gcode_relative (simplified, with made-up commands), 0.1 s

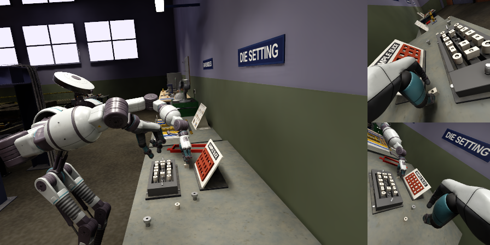R 774 -505 1183, 12 16 -98, 58 79 20, 9, tips 21 37 153, 24 80 155, 8 54 93. L 798 78 904, 2 -4 -100, -47 88 -4, 17, tips 21 -32 153, 23 -84 154, 9 -54 93. Base. Camera 1059 -1370 1497, -17 96 -22, 98 16 -8

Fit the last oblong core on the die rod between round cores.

T1 G91 G1 X0.0 Y0.0 Z0.0 A0.0 B0.0 C0.0 S9.8
T2 G91 G1 X0.3 Y0.0 Z-6.7 A0.0 B0.0 C0.0 S11.0
